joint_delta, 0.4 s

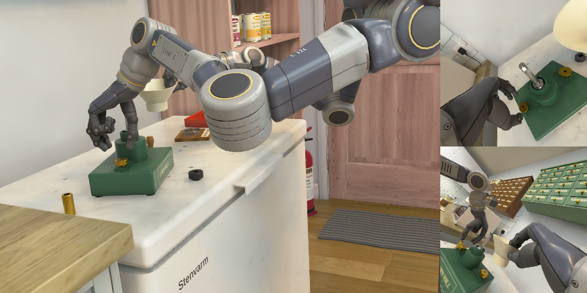R joints 63 37 -68 109 77 -31 -33, 550 -107 1047, 63 53 -57, 44 37 82, 0, tips 14 39 124, 24 53 126, 7 55 125, -10 43 56, -22 42 50. L joints 25 74 -68 79 45 -79 40, 623 100 963, 0 1 -100, -99 10 0, 38, tips 14 -20 124, 24 -73 125, 6 -73 125, -10 -40 66, -22 -39 59. Torso joints 542. Base. Camera 240 1001 1208, 18 -95 -27, -98 -16 -8

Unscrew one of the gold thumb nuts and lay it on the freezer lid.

R629410495384783328128500t503518494i498492497m499492496r500500500l500500500 L502468468499475533518501t500500500i500500500m500500500r500500499l501500500 T501 B500500500
